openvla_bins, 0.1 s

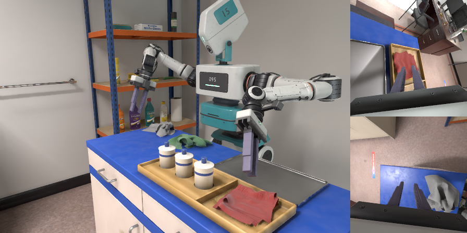R -203 -35 1316, -27 96 4, 78 20 59, 35. L 209 149 712, -20 83 -53, -59 -53 -61, 21. Base. Camera 404, -1 -97 -24

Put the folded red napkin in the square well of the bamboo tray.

128 128 128 128 128 128 70 129 130 123 131 131 130 41 128 128 128
